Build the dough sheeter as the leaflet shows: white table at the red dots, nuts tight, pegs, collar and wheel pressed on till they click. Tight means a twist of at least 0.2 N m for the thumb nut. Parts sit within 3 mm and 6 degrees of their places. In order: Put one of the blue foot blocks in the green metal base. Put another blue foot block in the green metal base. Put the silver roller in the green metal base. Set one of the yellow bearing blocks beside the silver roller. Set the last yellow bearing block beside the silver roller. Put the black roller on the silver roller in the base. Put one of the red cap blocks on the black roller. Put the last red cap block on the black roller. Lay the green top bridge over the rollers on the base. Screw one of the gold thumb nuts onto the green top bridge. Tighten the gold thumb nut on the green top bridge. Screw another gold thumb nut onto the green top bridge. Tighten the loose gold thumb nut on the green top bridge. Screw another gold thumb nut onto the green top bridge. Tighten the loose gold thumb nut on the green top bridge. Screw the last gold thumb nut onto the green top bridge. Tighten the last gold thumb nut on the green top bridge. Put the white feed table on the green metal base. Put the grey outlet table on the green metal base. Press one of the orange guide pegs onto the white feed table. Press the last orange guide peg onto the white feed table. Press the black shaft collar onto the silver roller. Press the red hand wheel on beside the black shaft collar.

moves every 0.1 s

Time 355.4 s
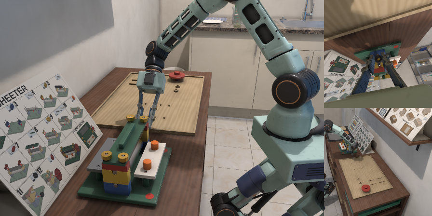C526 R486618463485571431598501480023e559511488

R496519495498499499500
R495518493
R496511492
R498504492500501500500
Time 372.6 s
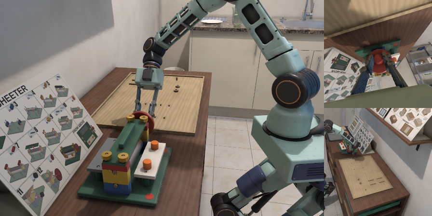C526 R485614464487570430598499481031e559511488

hold
R500500498500500500514
hold
hold
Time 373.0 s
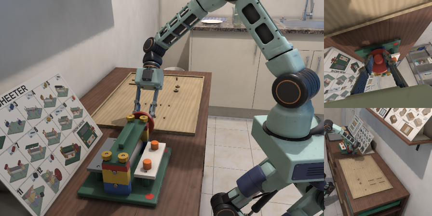C526 R485614463487570430598499481040e559511487

hold
R500500500
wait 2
R502490509
R504480518
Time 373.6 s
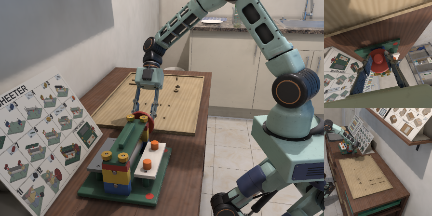C526 R485614463487570430598499481045e559511487

R504472520
R503468516
R503460514
R503452515500500500540
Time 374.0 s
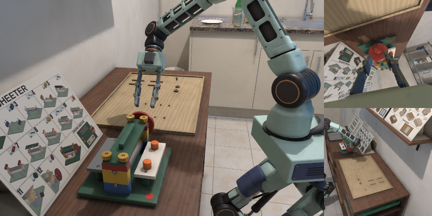C526 R486599472487570430598500481045e564507486

R503450514500500500540
R502453513499500499540
R501462509499499499539
R501473506
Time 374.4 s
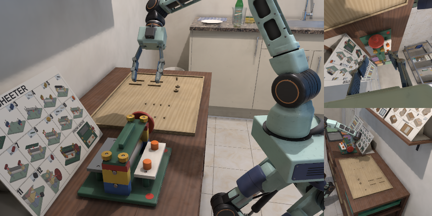C526 R487579478487571430598499481077e568503483

R501485503
hold
hold
hold
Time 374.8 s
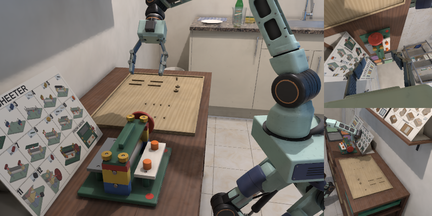C526 R488575478488571430598499482090e569503483

hold
hold
hold
hold
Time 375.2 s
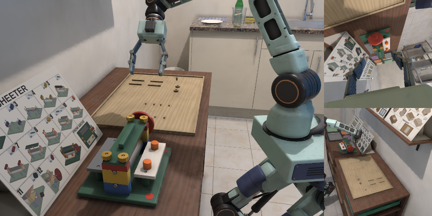C526 R488575478488570430598499482090e569503483

hold
hold
hold
hold
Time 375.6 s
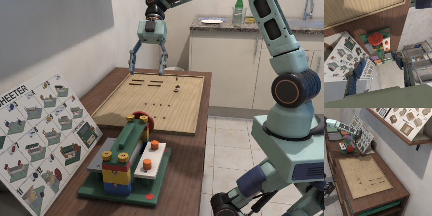C526 R488575478488570430598499482090e569503483

done
